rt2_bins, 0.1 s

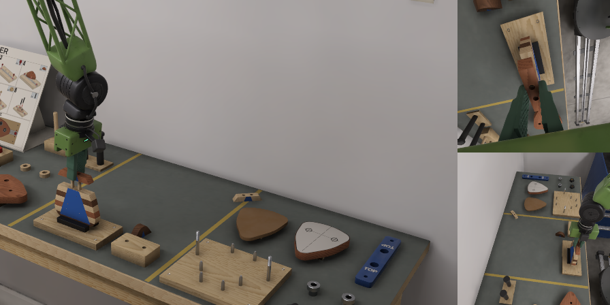R 632 123 141, -1 14 -99, -99 -11 0, 17. Base. Camera -346 -1028 883, 74 53 -41, 60 -80 4

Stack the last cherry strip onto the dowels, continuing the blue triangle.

0 128 128 122 128 128 128 255 128 128 128
